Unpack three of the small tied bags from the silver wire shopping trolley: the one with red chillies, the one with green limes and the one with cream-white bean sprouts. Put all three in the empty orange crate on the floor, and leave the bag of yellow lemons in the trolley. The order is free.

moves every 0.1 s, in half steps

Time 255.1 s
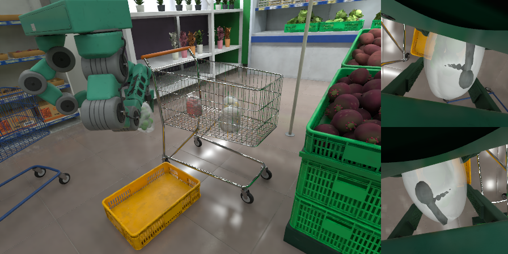C527 R422620538490599508563501577089e425582442 L410619548505599485437492423088e332583507

R489524514e500542500 L513534490e500542500
R489524514e500542500 L513532490e500540500
R489518514e500538500 L511528491e500538500
R489512514e501534501 L511522491e503534500
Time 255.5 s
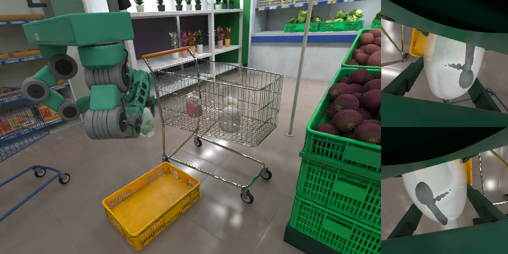C527 R422628537490599508563501577089e425590442 L410626548505599485437492423088e332591507

R489502514e500526503 L513512493e503524500
R489494514e500516503 L514504491e503514500
Re500506500 Le500506500
hold
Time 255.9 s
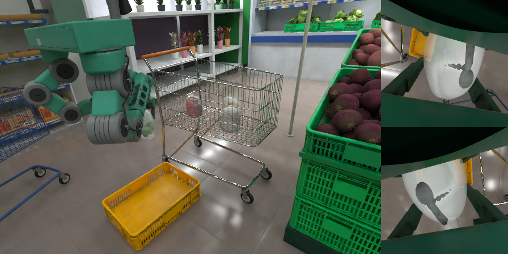C527 R422630538490599507564501577089e425594442 L410629548505599485437491423088e332595507

hold
R486498509 L510508487
R483512503 L507522481
R480532495 L502542472
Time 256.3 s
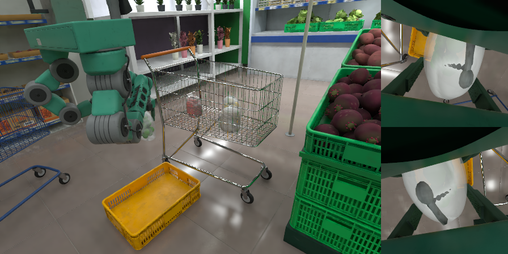C527 R421634536490599508564501577089e425595441 L410633547505599485437492423088e331596506

R477542489 L499552466
R474556483507502507500 L497564460
R471562481e498512473 L495572459e464532482
R470570476 L494578455494502494500
